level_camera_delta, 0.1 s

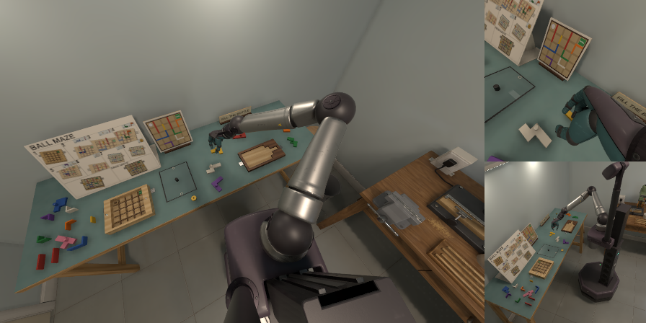R -147 675 516, -22 95 -24, -67 3 74, 14, tips 15 26 124, 15 67 125, 6 43 74, -10 40 66, -21 39 60. Base. Camera 790, 0 84 54, 100 0 0

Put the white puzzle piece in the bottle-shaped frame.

R484529475503476502499t500500500i500500500m500500500r500501500l500500500
